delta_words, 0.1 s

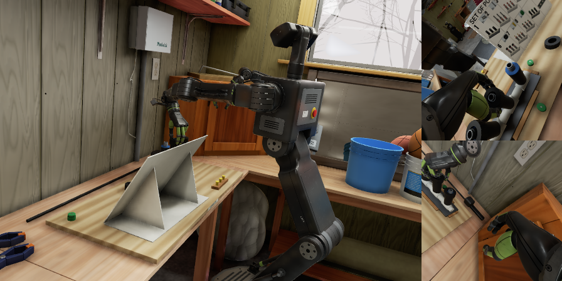R 92 254 1870, 0 100 0, -100 0 8, 35, tips 15 22 124, 24 72 126, 6 72 126, -10 40 66, -22 39 60. L -125 405 1579, 0 100 2, -62 -1 78, 45, tips 15 -16 125, 23 -77 125, 6 -76 125, -10 -43 56, -22 -42 50. Base. Camera 584, 3 24 97, 99 -12 0

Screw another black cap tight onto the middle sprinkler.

R right 0 close 1t500500500m500500500r500500500l501501499 L right 0 tipaway 0 close 15t499490498i500505499m501504499r500501500l500500500 B500500500
